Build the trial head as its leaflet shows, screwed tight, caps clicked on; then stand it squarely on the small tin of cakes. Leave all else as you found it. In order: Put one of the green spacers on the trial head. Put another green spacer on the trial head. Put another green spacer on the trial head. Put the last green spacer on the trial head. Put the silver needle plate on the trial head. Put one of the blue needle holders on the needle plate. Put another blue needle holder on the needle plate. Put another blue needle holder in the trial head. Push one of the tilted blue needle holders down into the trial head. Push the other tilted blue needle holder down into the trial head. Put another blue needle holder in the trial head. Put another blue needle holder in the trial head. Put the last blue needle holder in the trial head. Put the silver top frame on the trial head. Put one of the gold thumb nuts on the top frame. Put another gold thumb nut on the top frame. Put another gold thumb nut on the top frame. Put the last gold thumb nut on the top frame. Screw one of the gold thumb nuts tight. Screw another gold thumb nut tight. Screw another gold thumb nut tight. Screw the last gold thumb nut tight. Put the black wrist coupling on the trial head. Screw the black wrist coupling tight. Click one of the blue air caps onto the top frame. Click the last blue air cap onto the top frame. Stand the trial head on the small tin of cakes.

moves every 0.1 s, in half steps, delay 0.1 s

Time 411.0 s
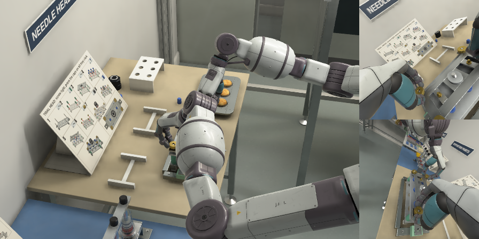C539 R524802632500600500437500422020t521537652i534577654m508577654e643774639 L490801585500600500587500451019t521463653i534423655m509423654e519757456

R502500501500542500500 L502500501500542500500
R502500501500560500500 L500500500500560500500
R502498501500570500500 L500502500501570498500e484466461
R502498501500576500500e544528488 L500502500501576498500e482454469
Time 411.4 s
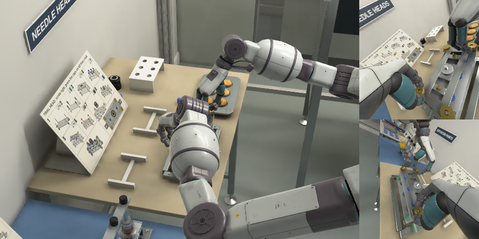C539 R524802631501600500418500443020t521537652i534577654m508577654e650777639 L490801585499600499570500429019t521463653i534423655m509423654e517754451

R502500501501576503500 L500500500501576498500
R503498502501574503500 L498500499501572498500
R503498502502572501500 L500500500501570498500
R502500501502570501500 L500500500499570497500
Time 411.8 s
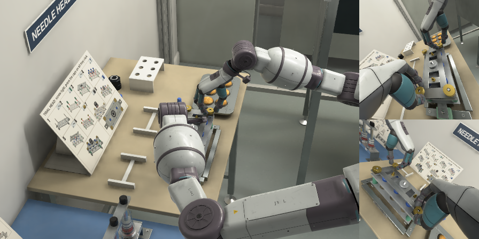C539 R524802631500600499400500502020t522538652i534578654m508577655e657783635 L490801585499600500515500401019t522463653i534423655m509423654e514746447

R502498501500572500500 L498502499499572497500
R503500502500572500500 L498502499499572497500
R502500501501570498500 L500502500499572497500t500486496
R502500501501568498500 L500502500498568499500
